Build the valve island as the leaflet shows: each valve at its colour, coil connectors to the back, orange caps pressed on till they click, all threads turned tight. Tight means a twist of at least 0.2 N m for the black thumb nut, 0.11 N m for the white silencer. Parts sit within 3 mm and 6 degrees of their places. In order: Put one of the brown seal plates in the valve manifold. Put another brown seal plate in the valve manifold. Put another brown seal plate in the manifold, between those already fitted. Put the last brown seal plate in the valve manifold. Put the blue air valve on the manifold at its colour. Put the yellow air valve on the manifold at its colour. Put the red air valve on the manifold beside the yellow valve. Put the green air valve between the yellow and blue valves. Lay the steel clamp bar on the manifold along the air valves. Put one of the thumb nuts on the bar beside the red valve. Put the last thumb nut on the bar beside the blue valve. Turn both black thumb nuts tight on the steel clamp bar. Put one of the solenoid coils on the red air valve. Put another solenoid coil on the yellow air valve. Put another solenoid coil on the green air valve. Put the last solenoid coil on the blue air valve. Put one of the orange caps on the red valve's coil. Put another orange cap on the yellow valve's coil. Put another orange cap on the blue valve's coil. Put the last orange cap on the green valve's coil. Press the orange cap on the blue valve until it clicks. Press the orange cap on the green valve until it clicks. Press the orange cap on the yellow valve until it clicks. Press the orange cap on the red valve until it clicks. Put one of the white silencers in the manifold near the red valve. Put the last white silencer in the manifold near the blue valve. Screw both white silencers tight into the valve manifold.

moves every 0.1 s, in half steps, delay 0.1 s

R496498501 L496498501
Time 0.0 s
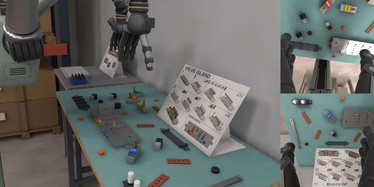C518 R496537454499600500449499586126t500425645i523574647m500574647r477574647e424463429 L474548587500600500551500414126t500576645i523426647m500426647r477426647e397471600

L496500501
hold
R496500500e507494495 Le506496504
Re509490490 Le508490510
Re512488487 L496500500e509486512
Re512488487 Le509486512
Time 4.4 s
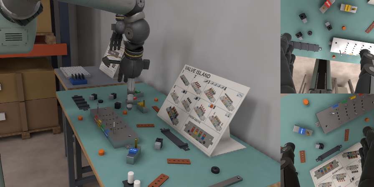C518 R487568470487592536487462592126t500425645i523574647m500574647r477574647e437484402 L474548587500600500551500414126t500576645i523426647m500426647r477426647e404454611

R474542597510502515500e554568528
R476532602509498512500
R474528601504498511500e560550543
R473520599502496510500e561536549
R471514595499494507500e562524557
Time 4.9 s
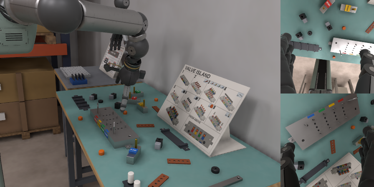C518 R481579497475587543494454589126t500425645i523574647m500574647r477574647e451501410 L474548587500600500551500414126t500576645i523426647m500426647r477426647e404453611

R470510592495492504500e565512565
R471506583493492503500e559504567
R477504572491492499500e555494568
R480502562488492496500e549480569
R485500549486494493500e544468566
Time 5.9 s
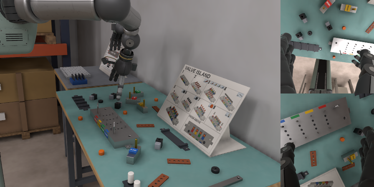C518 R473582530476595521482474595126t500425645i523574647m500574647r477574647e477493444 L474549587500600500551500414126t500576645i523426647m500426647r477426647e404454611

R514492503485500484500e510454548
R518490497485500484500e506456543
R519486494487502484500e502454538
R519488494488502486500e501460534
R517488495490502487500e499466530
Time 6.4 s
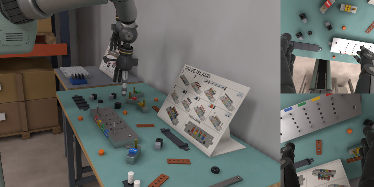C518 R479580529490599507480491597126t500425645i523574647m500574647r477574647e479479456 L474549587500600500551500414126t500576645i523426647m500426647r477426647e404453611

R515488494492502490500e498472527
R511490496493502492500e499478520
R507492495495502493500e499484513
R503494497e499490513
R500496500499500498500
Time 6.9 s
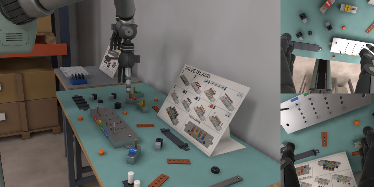C518 R484578527499600500481500598126t500425645i523574647m500574647r477574647e479472461 L474548587500600500551500414126t500576645i523426647m500426647r477426647e404453611

hold
hold
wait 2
R494498500
R492498501
hold
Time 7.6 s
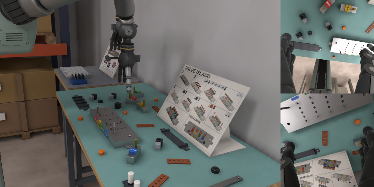C518 R484578527500600500481500598126t500425645i523574647m500574647r477574647e478471461 L474548587500600500551500414126t500576645i523426647m500426647r477426647e404453611

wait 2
Ri500504499r500504499
Ri500512494r500512494
Ri500518490r500518490
Ri500517490r500517490
Ri500513491r500513491
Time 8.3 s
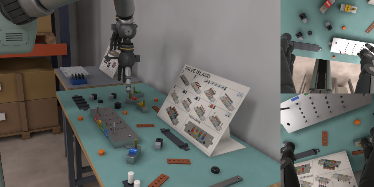C518 R484578527500600500481500598126t500425645i523588640m500574647r477588640e478471461 L474548587500600500551500414126t500576645i523426647m500426647r477426647e404453611

Ri500511492r500511492
Ri500509493r500509493
hold
Rt500501500m500499500
R490506508t500505500m500496500
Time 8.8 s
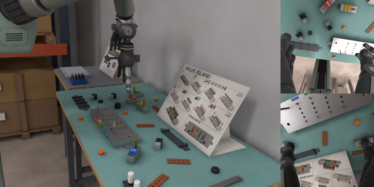C518 R484578527500600500481500598126t500424645i523602629m500574647r477602629e478471461 L474548587500600500551500414126t500576645i523426647m500426647r477426647e404453611

R483516517t500508500m500492500
R473532530t500510500m500491500
R464546540t500510500m500490500
R458558547t500509500m500490500
R457568549t500507499m500489499
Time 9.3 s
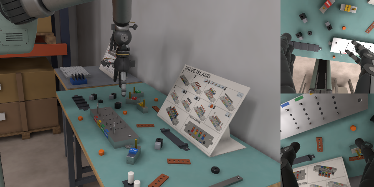C518 R477587535500600500481500598107t500437646i523603629m500561647r477603629e481475469 L474548587500600500551500414126t500576645i523426647m500426647r477426647e404453611

R464572540t500506499m500489499
R474572527t500506500m500489500e508562546
R486560512t500507500m500490497e506556521
R493544503t500508500m500489493e503542512
R496522501t500509500m500489489
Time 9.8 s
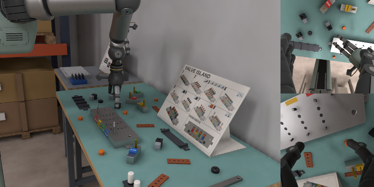C518 R471605543500600500481500598080t500446645i523603629m500544645r477603629e483489483 L474549587500600500551500414126t500576645i523426647m500426647r477426647e404453611

Rt500509497m500490487
Rt500509494m500490491
Rt500509492m500497496
Rt500509489m500497499
Rt500509488
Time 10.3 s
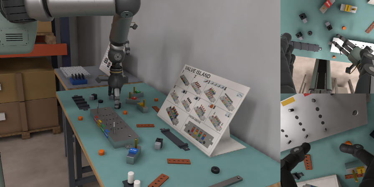C518 R471607543500600500481500598052t500460639i523603629m500530631r477603629e484492483 L474548587500600500551500414126t500576645i523426647m500426647r477426647e404454611

Rt500509492 B506496497
Rt500505501i500499501m500493498r500499501 B517489492
Rt500495504i500500499m500499499r500500499 B527483488
Rt500498499i500500499r500500499 B535478484
Rt500502497i500501499m500502501r500501499 B540474481
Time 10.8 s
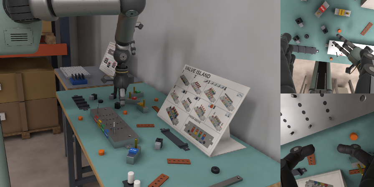C518 R480607540500600500484500599041t500467632i523602630m500526630r477602630e491492481 L485548583501600500549499413126t500576645i523426647m500426647r477426647e414454609

B542472481
Rt500503499 B539474482
Rt500504499i500499501m500497499r500499501 B533479484
R489494500t500502500m500501500 B524485488
Rt500501500m500501500 B513492494
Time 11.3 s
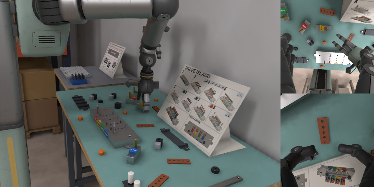C518 R507608529499600501490499600038t500471629i523603629m500526630r477603629e513491469 L515549572500600500543500410126t500576645i523426647m500426647r477426647e445453604

hold
hold
hold
hold
hold
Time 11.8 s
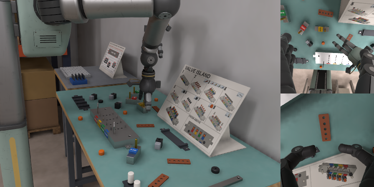C518 R508607529500600500491500600039t500471629i523603629m500527630r477603629e516491468 L516548572500600500542500409126t500576645i523426647m500426647r477426647e449453603

hold
hold
hold
hold
R493520499
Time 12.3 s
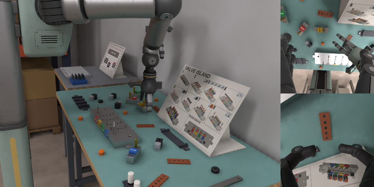C518 R509607528500600500491500600039t500471629i523603629m500527630r477603629e516492468 L517549571500600500542500409126t500576645i523426647m500426647r477426647e450454603

R495544498e502540506
R497554497e501556504 Le503504497
R497548499e500546504
R497530499e499530503
hold
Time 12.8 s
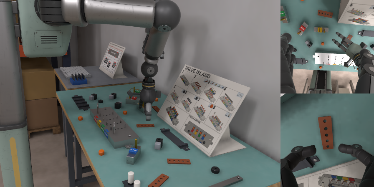C518 R508619528499600500491500600039t500471629i523602629m500527630r477603629e516501468 L517549572500600500542500409126t500576645i523426647m500426647r477426647e450454603

R496498500499500498500
R496498500
R498500501
R496520501500498500500 L498500501
R491538499
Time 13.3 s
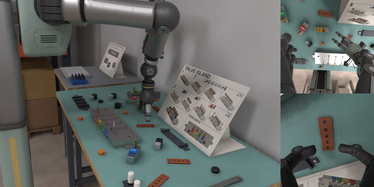C518 R508620528500600500491500600039t500471629i523602629m500527630r477603629e516502468 L517548572500600500542500409126t500576645i523426647m500426647r477426647e450453603

R491542499
R494538500
R496520500
hold
R496498501
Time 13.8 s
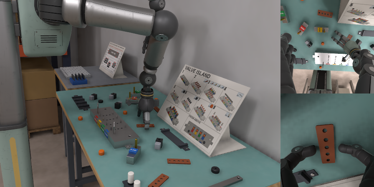C518 R507629528500600500490500599039t500471629i523602629m500527630r477603629e515509471 L517549571500600500542500409126t500576645i523426647m500426647r477426647e450453603

hold
Rt500502500m500498500
Rt500505500m500495500
Rt500509500m500492500
Rt500511500m500490500
Rt500509500m500495500
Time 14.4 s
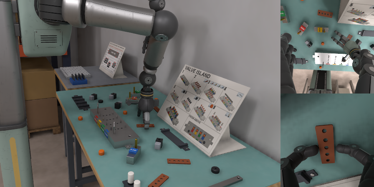C518 R507629528500600500490500599028t500476629i523602629m500522631r477603629e515509471 L517549571500600500542500409126t500576645i523426647m500426647r477426647e450453603

Rm500495500
R497500499t500496499i500499501m500497499r500499501
Rt500496498i500495504m500496498r500495504
Ri500494505r500494505
R498500501t500501499i500494505m500496499r500494505
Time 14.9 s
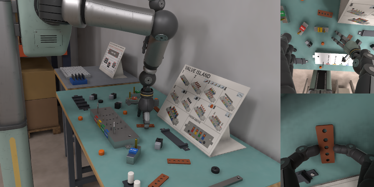C518 R507629528500600500490500600022t500477629i523600631m500517630r477600631e515509470 L517549571500600500542500409126t500576645i523426647m500426647r477426647e450453603

R498498501i500495504r500495504
R497488499i500494505r500494505
R496476500i500494504m500496499r500494504
R493464503499498498500e503474503
R483456507499496498500e503472507
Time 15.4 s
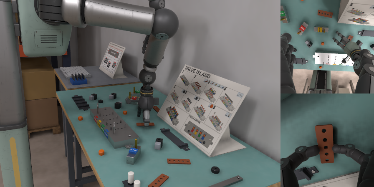C518 R507626528500600500490500599022t500477629i523592637m500516630r477592637e515508469 L517549571500600500542500409126t500576645i523426647m500426647r477426647e450453603

R456452513498490501500e503474512
R428452518498486501500e501478525
R408460524500482500500e500484539
R395470527500478500500e498494555
R391474529498476501500e494498571
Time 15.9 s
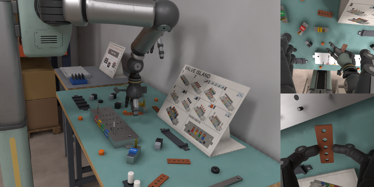C518 R490614532500600500477500597022t500477629i523591638m500516631r477591638e516501474 L517549571500600500542500409126t500576645i523426647m500426647r477426647e450454603

R393476528498476501500e490502577
R400480525500478500500e487504574
R408488522500482500500e484508573
R435506515500488500500
R465524505498494501500
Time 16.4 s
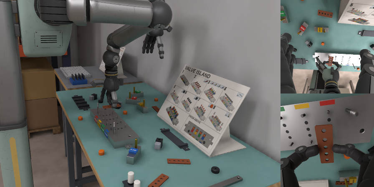C518 R464610538500600500459500591022t500477629i523591638m500516631r477591638e513501495 L517549572500600500542500409126t500576645i523426647m500426647r477426647e450454603

R490518502
R497506499
hold
hold
hold
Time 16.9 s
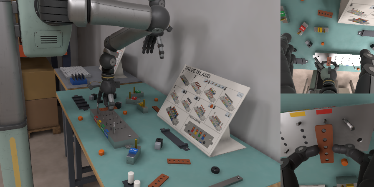C518 R461613539500600499457501590022t500477629i523591638m500516631r477591638e511505499 L517549572500600500542500409126t500576645i523426647m500426647r477426647e450454603

hold
hold
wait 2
R497502499502498499500
R495508498
R492510497
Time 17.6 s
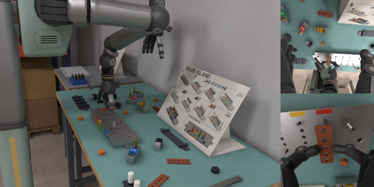C518 R461613539500600500457500590022t500477629i523591638m500516631r477591638e511505499 L517549572500600500542500409126t500576645i523426647m500426647r477426647e450454603

R491508499500498500500
R491508499
R493510499
R495512498
R497514499
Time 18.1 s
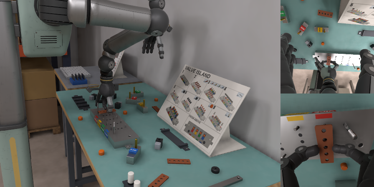C518 R460616538500600500456500590022t500477629i523591638m500516631r477591638e511508499 L517549572500600500542500409126t500576645i523426647m500426647r477426647e450454603

R497514499
R497514499
R500516500
R499514498
R499508498
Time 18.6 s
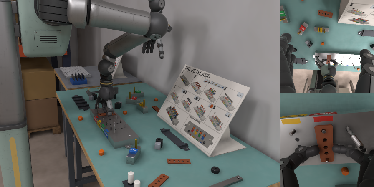C518 R460620538500600500456500590022t500477629i523592637m500516631r477592637e510511499 L517549572500600500542500409126t500576645i523426647m500426647r477426647e450454603

R497506499497500499500
hold
hold
hold
Rt500501500i500499500m500499500r500499500
Rt500499500i500500501m500501500r500500501
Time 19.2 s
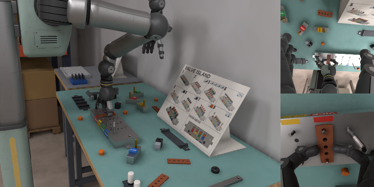C518 R460621538499600502456498590022t500477629i523593637m500517631r477593637e511512498 L517549571500600500542500409126t500576645i523426647m500426647r477426647e450454603

Ri500500501r500500501
Rt500498500i500499501m500502500r500499501
Rt500498500i500495503r500494503
Rt500496500i500498501m500504500r500493504
Rt500494500i500503497m500508500r500503497
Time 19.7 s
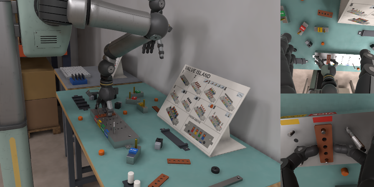C518 R459621539499600502456498590025t500476629i523592638m500518631r477592638e511512498 L517549572500600500542500409126t500576645i523426647m500426647r477426647e450454603

Rt500494501i500507494m500509500r500508493
Rt500497500i500509492m500506500r500510492
Ri500510491r500509491
Ri500509491r500508492
R498500501i500508492r500507493
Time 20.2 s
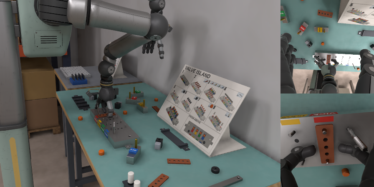C518 R460621538499600501456499590039t500470629i523598633m500527631r477598633e511512498 L517549571500600500542500409126t500576645i523426647m500426647r477426647e450454603

Ri500509491r500509491
R498496501i500506494
R497478499i500504496m500501500r500504496
R500456496500498500500i500503498r500501499e506460498
R511432485500486500500e515436479
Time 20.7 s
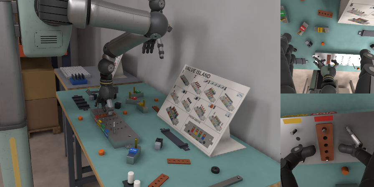C518 R460618538500600500455500590039t500470629i523602630m500527631r477602629e510511499 L517549572500600500542500409126t500576645i523426647m500426647r477426647e450454603

R525418471500472500500i500500499r500501499
R547426445500450500500i500499501r500502498
R563446425500434500500
R574468415500426500500
R578486410500422500500
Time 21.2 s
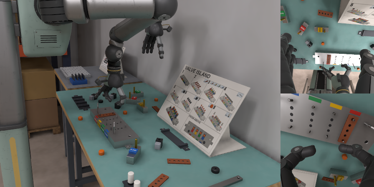C518 R472601525500600500422500563040t500470629i523603629m500528631r477601631e515493482 L517549572500600500542500409126t500576645i523426647m500426647r477426647e450454603

R576494411497420499500e490476366
R574498415497420499500e480476374
R572498417499422498500e470484381
R574500416499422498500e463490386
R572500417499424498500e456504390
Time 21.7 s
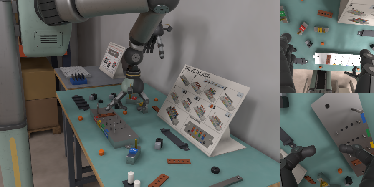C518 R494600501500600500400500494040t500470629i523602629m500528631r477601631e511486445 L517549571500600500542500409126t500576645i523426647m500426647r477426647e450454603

R571498420500426500500e452518403
R571500418497424499500e452526412
R572500417499422498500e451528427
R572500415499422498500e452526435
R572498417499422498500e461524451
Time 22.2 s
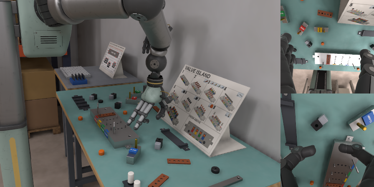C518 R515600478500600500429500429040t500470629i523602629m500528631r477601631e498491418 L517549571500600500542500409126t500576645i523426647m500426647r477426647e450454603

R572502417499424498500e472522468
R574516415499422498500e480526476
R563536425499432498500
R546564447499450498500
R529576469499470496500e519528520
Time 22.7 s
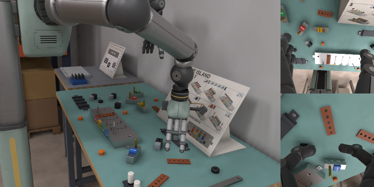C518 R534606456499600501488501401040t500470629i523602629m500528631r477601631e489497408 L517549571500600500542500409126t500576645i523426647m500426647r477426647e450454603

R512564487499486496500
R499540498
R496516501
R496502501
R496498501500500500500
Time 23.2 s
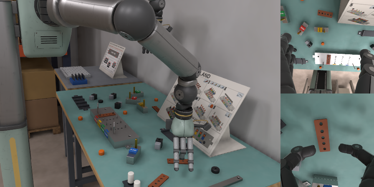C518 R537619453500600500498500400040t500470629i523602629m500528631r477601631e492502411 L517549571500600500542500409126t500576645i523426647m500426647r477426647e450454603

hold
hold
R506518509
R510536515500498500500
R510542513
R505538507
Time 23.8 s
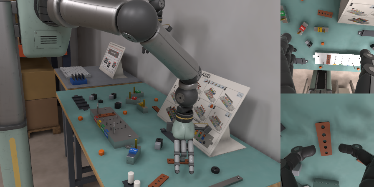C518 R538623455500600500499500400040t500470629i523602629m500528631r477601631e495504415 L517549571500600500542500409126t500576645i523426647m500426647r477426647e450454603

R499520503
R496504501
hold
hold
hold
